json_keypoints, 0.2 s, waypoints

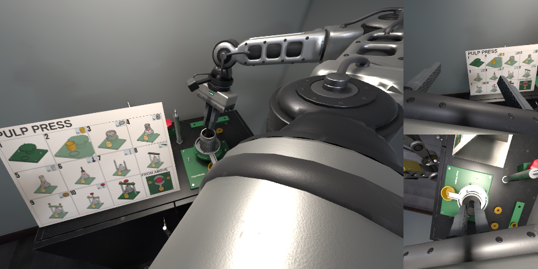R 276 -409 186, 7 23 -97, 96 -27 1, 15. L 425 150 423, 69 -61 -39, -72 -63 -30, 110. Base. Head -57 47. Camera 83 -67 552, 37 -57 -73, -84 -54 0
{"right": {"points": [267.3, -436.7, 302.6, 259.3, -404.5, 186.0, 292.7, -413.8, 186.3]}, "left": {"points": [341.3, 222.5, 470.2, 378.0, 108.8, 404.1, 471.2, 190.8, 442.8]}, "base": [0.0, 0.0, 0.000], "head": [-0.998, 0.819]}

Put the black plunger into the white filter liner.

{"right": {"points": [268.0, -438.0, 292.1, 262.0, -405.6, 175.8, 290.2, -413.5, 175.8]}, "left": {"points": [341.4, 221.8, 470.2, 378.1, 108.2, 404.1, 471.3, 190.2, 442.8]}}
